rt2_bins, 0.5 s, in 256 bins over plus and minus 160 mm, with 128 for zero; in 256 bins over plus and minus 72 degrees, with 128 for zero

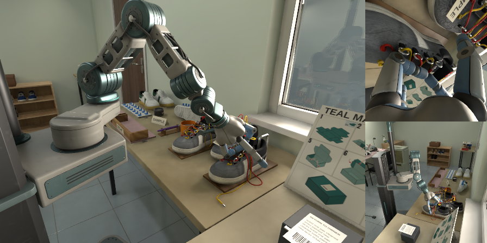R 441 -386 101, 54 -39 -75, 59 -45 67, 0, tips 0 -8 128, 98 0 156, 0 8 128, -98 0 156. Base. Camera -229 -583 456, 77 54 -35, 58 -82 0

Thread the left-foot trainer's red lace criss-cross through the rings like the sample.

0 138 136 129 121 131 143 255 128 128 128 128 128 128 128 128 128 128 128 128 128 128 128
